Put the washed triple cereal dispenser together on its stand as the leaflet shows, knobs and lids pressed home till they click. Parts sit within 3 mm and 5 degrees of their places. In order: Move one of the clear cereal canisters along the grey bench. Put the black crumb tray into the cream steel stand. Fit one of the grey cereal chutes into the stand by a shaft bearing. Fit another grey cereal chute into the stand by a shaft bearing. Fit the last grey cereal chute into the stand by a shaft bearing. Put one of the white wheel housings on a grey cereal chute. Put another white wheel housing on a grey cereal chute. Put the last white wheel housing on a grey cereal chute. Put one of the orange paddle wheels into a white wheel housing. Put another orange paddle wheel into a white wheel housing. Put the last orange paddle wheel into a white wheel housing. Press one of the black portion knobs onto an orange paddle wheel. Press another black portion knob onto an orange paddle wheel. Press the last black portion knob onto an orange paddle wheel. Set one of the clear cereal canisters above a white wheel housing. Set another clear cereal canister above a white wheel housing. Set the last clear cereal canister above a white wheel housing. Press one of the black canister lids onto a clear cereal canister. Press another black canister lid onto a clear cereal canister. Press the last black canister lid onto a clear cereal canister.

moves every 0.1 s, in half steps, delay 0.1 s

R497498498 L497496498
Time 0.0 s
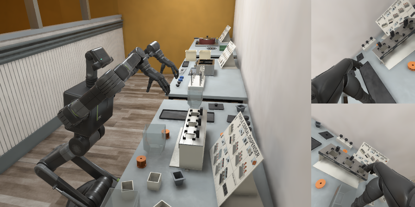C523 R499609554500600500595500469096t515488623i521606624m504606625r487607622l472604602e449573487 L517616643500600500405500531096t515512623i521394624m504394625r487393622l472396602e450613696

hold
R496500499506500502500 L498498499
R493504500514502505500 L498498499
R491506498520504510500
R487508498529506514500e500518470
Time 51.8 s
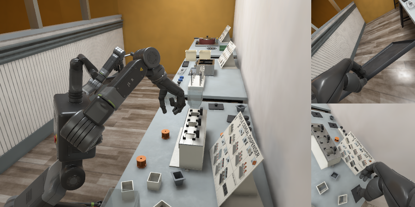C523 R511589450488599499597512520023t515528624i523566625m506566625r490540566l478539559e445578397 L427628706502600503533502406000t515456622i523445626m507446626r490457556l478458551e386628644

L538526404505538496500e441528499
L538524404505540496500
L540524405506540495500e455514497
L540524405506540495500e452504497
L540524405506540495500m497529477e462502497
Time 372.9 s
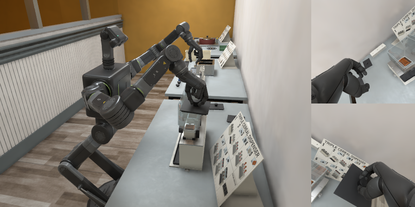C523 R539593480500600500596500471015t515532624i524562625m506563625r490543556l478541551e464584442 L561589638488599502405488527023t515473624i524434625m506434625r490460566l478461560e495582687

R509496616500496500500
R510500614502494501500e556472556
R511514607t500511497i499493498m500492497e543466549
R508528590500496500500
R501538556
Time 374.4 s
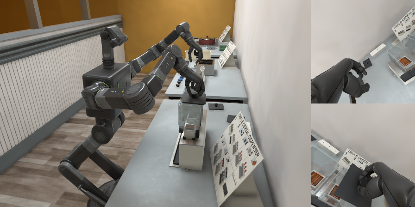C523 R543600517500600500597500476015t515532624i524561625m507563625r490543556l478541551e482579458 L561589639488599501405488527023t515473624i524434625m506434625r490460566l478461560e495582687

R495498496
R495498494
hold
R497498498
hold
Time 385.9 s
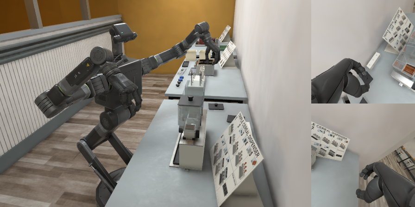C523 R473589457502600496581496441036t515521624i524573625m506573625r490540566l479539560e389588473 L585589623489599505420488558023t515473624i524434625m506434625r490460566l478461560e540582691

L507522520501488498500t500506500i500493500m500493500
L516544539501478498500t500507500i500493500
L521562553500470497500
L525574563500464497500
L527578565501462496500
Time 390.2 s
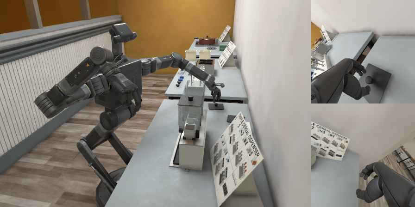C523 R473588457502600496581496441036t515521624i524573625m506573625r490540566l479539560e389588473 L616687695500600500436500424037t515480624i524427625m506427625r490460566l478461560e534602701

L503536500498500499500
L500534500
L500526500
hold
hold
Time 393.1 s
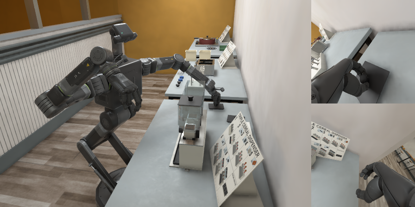C523 R473589457502600496581496441036t515521624i524573625m506573625r490540566l479539560e389588473 L616694695500600499436500424016t515469624i524438625m507438625r490459557l479459552e536604698

L494432491500502500500r500499499l500499499
L489408477500506500500
L481398459500514500500
L474402444500520500500
L470406433500522500500
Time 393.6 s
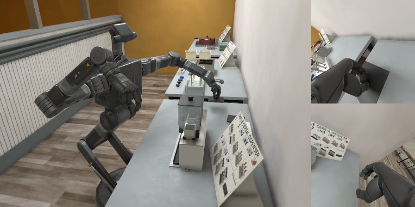C523 R473588457502600496581496441036t515521624i524573625m506573625r490540566l479539560e389588473 L614675690501600499431500428016t515469624i524438625m507438625r490458556l478459551e530600704

L468410432502522501500
L469410430502524501500
L469410430499524502500
L471408429499524502500
L468408429499524502500
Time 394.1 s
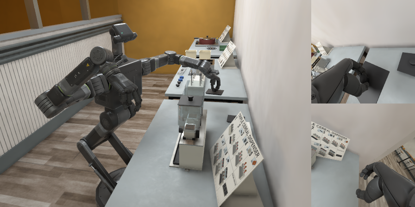C523 R473588457502600496581496441036t515521624i524573625m506573625r490540566l479539560e389588473 L606652672501600500418500443016t515469624i524438625m507438625r490458556l478458551e524598709

L468410429500524500500
L469410430500524500500
L471410429500524503500
L471410429500524503500
L469410430500522500500
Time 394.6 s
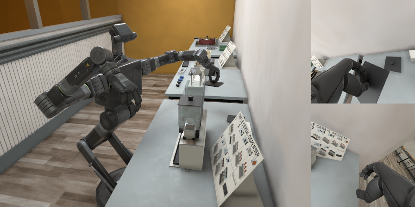C523 R473588457502600496581496441036t515521624i524573625m506573625r490540566l479539560e389588473 L597627653500600500407500463016t515469624i524438625m507438625r490458556l478458551e528596706

Re502500501 L469408430500524500500e527474473
L468412429500524500500e529470467
L468414429500524500500e530464463
L465420422499526502500
L462424417499528502500
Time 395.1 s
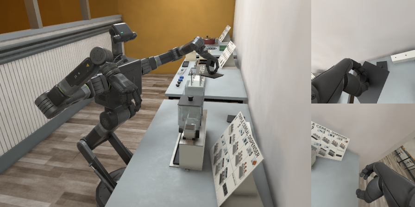C523 R473589457502600496581496441036t515521624i524573625m506573625r490540566l479539560e389588473 L590607637501600500402501482016t515469624i524438625m507438625r490458556l478458551e534590700

L459436410500530500500t500489496r499499499
L457446406500532500500
L456458401500534500500
L455468400500534500500
L454482397500534500500e525468439
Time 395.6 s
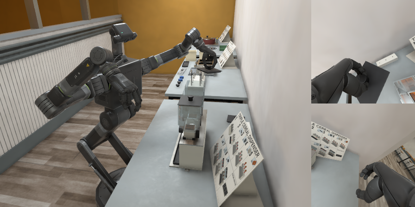C523 R473589457502600496581496441036t515521624i524573625m506573625r490540566l479539560e390588473 L579593610501600500401501512015t515469623i524438625m507438625r490457556l478458551e544580684

L451490394499536502500e522470439
L451496394499536502500e522476437
L451496394499536502500e521480431
L453498396500536500500e519482427
L453498396498536499500e516484425
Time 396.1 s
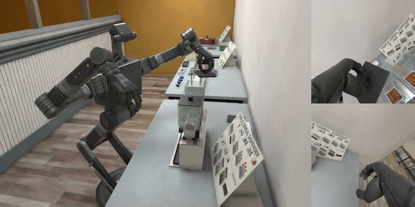C523 R473589457502600497581496441036t515521624i524573625m506573625r490540566l479539560e389588473 L568592586500600501408500540015t515469623i524438625m507438625r490457556l478458551e549574670

L453498396498536499500e513486425
L453502398497536500500e510490423
Re496494502 L456514405499534502500e509500430
L463530423499528502500e508510442
L477538453498516499500e507514468
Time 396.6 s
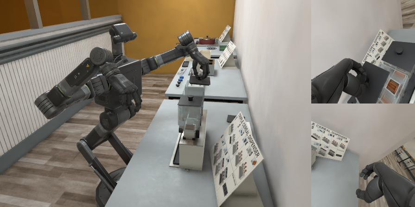C523 R473589457502600497581496441036t515521624i524573625m506573625r490540566l479539560e389588473 L556594559500600501425499566015t515469623i524438625m507438625r490457556l478458551e552571651

L491538486498506499500
L499524502
hold
hold
hold
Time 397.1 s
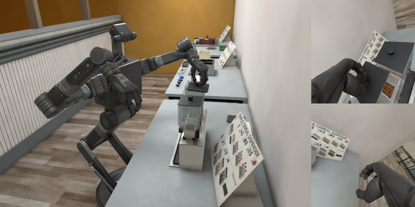C523 R473589457502600497581496441036t515521624i524573625m506573625r490540566l479539560e389588473 L555600555500600500428500569015t515469623i524438625m507438625r490457556l478458551e554574647

Lt502490498m499507497
hold
hold
hold
hold
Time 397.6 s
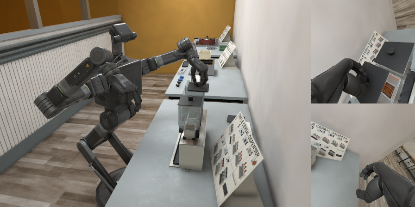C523 R473589457502600497581496441036t515521624i524573625m506573625r490540566l479539560e389588473 L555600555500600500428500569015t515469624i524438625m506439625r490457556l478458551e554574647

hold
L500498507
L501498508t500489497m500505498
hold
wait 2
L495498504498500499500
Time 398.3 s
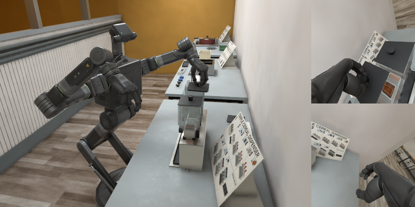C523 R473589457502600497581496441036t515521624i524573625m506573625r490540566l479539560e389588473 L555600556500600500428500569015t515469624i524438625m506439625r490457556l478458551e554574647

L489500504495502496500
L479504505490504493500
L474508505487504491500
L471512506487504491500
L474514505490502493500
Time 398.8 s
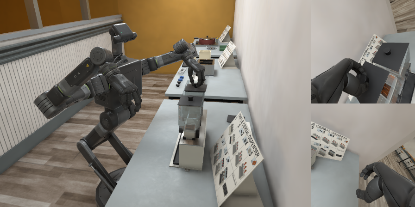C523 R473589457502600497581496441036t515521624i524573625m506573625r490540566l479539560e389588473 L551602556506600493430509571015t515469624i524438625m506439625r490457556l478458551e554576650

L484514505494502495500
L492514504
L498508506
L497502508
L496498509502500501500
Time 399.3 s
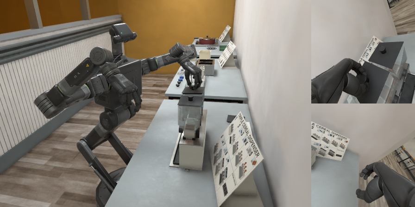C523 R473589457502600497581496441036t515521624i524573625m506573625r490540566l479539560e389588473 L548605556509599490431514571015t515469624i524438625m506439625r490457556l478458551e554578652

L496498509
L498502506505500504500
L500506503509500504500
L504508498511500506500
L504508495506500505500
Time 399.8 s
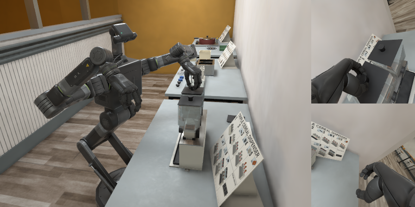C523 R473589457502600497581496441036t515521624i524573625m506573625r490540566l479539560e389588473 L547606557506600495431507572015t515469624i524438625m506439625r490457556l478458551e554577650

L502506497503500502500
hold
hold
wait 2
L502508504
L502514504
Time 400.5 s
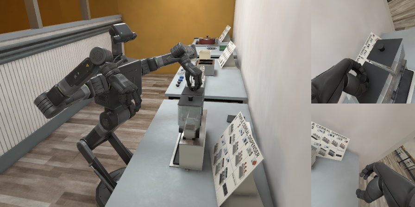C523 R473589457502600497581496441036t515521624i524573625m506573625r490540566l479539560e389588473 L548607556505600496431506572015t515469624i524439625m506439625r490457556l478458551e554577649

L500522503
L500532503
L502536504t502489497
L503538502
L503540502
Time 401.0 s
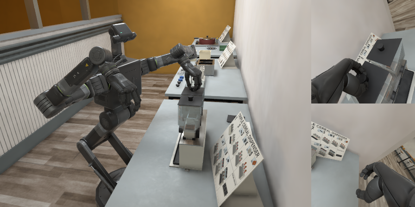C523 R472588457503600496581496441036t515521624i524573625m506573625r490540566l479539560e389588473 L547608556505600495431507572014t515467623i524438625m506438625r490457556l478458551e554578649

L504538501
L506534502
L504528501
L504518501e500500503
L503508502e499494504
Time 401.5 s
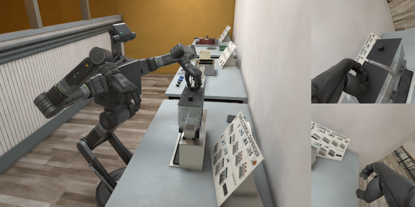C523 R472589457502600497581496441036t515521624i524573625m506573625r490540566l479539560e389588473 L547608556505600496431506572014t515467622i524437625m506437625r490457556l478458551e555579649

L503504502
L502500504
L500500503
L500500503
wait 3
L500498503t500494499i499503499m500503499
L500496503t499500500i500501500m500501500
